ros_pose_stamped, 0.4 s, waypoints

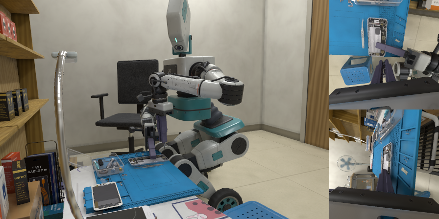R 356 325 18, 18 92 -35, -7 -34 -94, 0. L 302 303 81, -7 -5 -100, 22 -97 4, 9. Camera 631 1286 373, -32 -93 -16, -94 33 -3
right_pose: {position: {x: 0.3565, y: 0.3254, z: 0.0184}, orientation: {x: -0.816, y: 0.080, z: -0.054, w: 0.570}}
right_gripper: {position: 0.0000}
left_pose: {position: {x: 0.3016, y: 0.3027, z: 0.0805}, orientation: {x: 0.993, y: 0.110, z: -0.037, w: 0.022}}
left_gripper: {position: 0.0091}

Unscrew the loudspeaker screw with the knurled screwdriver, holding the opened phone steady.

right_pose: {position: {x: 0.3564, y: 0.3252, z: 0.0166}, orientation: {x: -0.818, y: 0.081, z: -0.053, w: 0.567}}
left_pose: {position: {x: 0.2581, y: 0.2930, z: 0.1012}, orientation: {x: 0.960, y: 0.124, z: -0.220, w: 0.125}}
left_gripper: {position: 0.0004}
